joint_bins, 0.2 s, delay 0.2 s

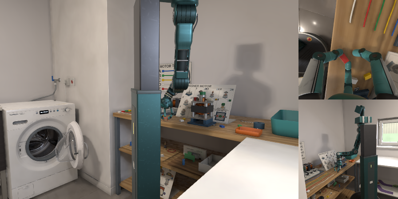R joints -76 12 79 34 -96 51, 113 412 30, 5 34 -94, 93 33 17, 31, tips 0 -25 152, 19 11 151, -22 13 152. Torso joints 781. Base. Camera -283 -900 296, 20 97 -10, 98 -20 0

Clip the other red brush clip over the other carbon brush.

128 128 128 128 128 128 0 128 138 122 115 121 119 139 121 119 128 128 128 128
